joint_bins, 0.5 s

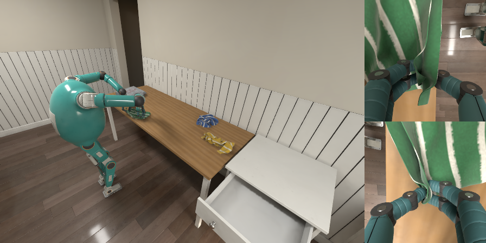R joints 80 47 -82 97 78 -73 56, 472 -123 845, 9 1 -100, 97 21 9, 0, tips 0 -7 144, 12 10 146, -12 8 145. L joints 90 45 -96 105 -100 65 -104, 423 93 838, 8 0 -100, -99 9 -8, 2, tips 0 9 143, 12 -10 145, -12 -10 145. Torso joints 486. Base. Camera -248 -1391 1666, 62 58 -52, 70 -71 5

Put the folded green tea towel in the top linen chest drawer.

134 131 133 130 133 121 129 0 128 128 128 128 128 128 128 128 128 137 134 134 125 136 133 111 0 128 128 128 128 128 128 128 128 128 128 128 128 128
